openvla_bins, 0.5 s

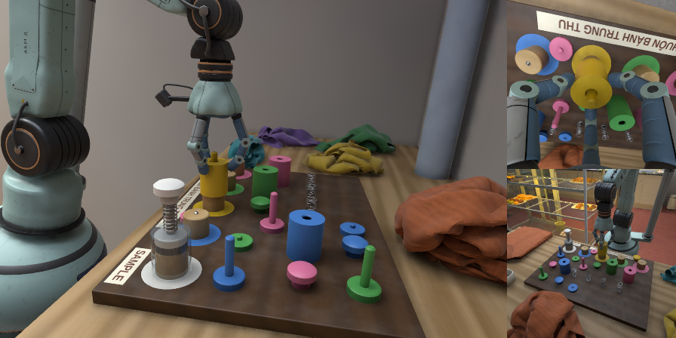R -72 -11 629, -4 95 31, 48 -25 84, 46, tips 0 -32 146, 27 16 147, -27 14 146. Base. Camera 297, 4 -95 -31

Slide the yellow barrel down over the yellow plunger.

127 151 135 128 128 128 57 128 128 128 128 128 128 128 128 128 128 128 128
